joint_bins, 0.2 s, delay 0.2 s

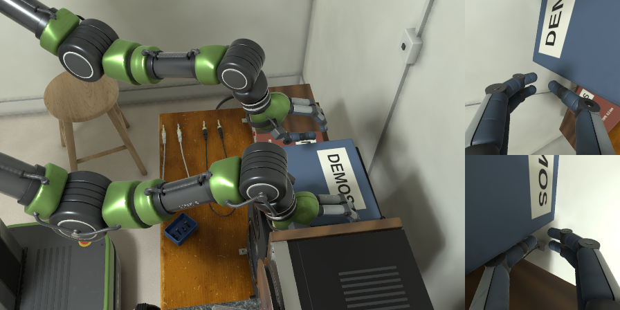R joints 12 44 76 -1 -100 -16, 833 -354 476, 86 -1 -51, 51 11 85, 17, tips 0 -18 145, 12 17 146, -12 17 146. L joints -28 57 52 -2 -88 29, 829 -123 475, 85 -7 -52, -52 -11 -85, 18, tips 0 18 146, 12 -17 147, -12 -17 147. Torso joints 615. Camera 574 -789 1291, 7 60 -79, 99 -12 0

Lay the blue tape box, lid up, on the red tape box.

126 128 129 127 128 130 35 128 128 128 128 128 128 128 128 128 127 130 124 128 130 129 36 128 128 128 128 128 128 128 128 128 128
